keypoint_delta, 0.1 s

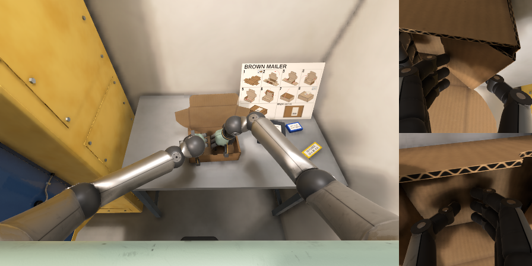R 98 769 480, -17 96 23, -99 -15 -8, 14, tips 0 -17 145, 23 16 147, 0 15 147, -23 15 147. L -26 720 471, -3 79 62, -99 4 -11, 51, tips 0 35 145, 23 -32 146, 0 -33 147, -23 -33 147. Base. Head 0 54. Camera 1644, 0 81 58, 100 0 0

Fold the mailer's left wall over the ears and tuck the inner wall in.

R503516498507500500498500499t500497502i500485496m500500500r500500500 L497509501508485521500489510t500497499i500502500m500500500r500500500 B500500500 E499500
